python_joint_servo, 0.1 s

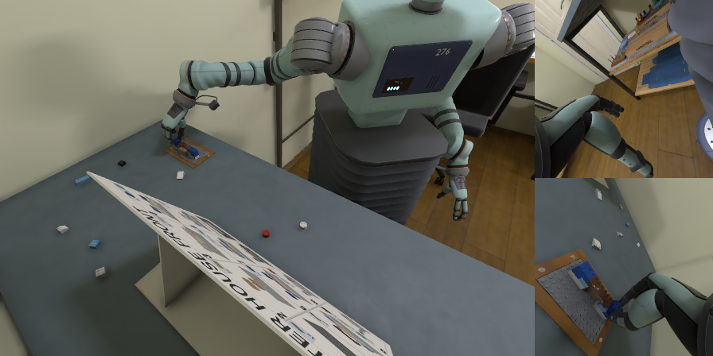R joints -49 13 73 124 78 -78 12, -4 -634 839, -19 -20 -96, 70 -72 1, 5, tips 13 27 104, 13 51 106, 6 37 55. L joints -42 14 -13 120 5 -33 20, 174 250 571, -1 0 -100, -100 0 1, 81, tips 13 10 103, 18 -89 104, 3 -90 105. Torso joints 176. Base. Camera 692 -418 1286, -73 6 -68, 12 99 -4
right.servo_j([-0.847, 0.221, 1.276, 2.161, 1.354, -1.368, 0.207])
right.gripper.move(0.005)
right.move_thumb(0.013, 0.027, 0.104)
right.move_index(0.013, 0.051, 0.106)
right.move_middle(0.006, 0.037, 0.055)
left.servo_j([-0.736, 0.244, -0.223, 2.091, 0.092, -0.572, 0.358])
left.gripper.move(0.081)
left.move_thumb(0.013, 0.010, 0.103)
left.move_index(0.018, -0.089, 0.104)
left.move_middle(0.003, -0.090, 0.105)
torso.move(0.176)
base.move(0.000, 0.000, 0.000)

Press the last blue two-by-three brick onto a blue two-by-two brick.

right.servo_j([-0.842, 0.215, 1.270, 2.158, 1.345, -1.363, 0.201])
right.gripper.move(0.000)
right.move_thumb(0.013, 0.034, 0.102)
right.move_index(0.015, 0.043, 0.104)
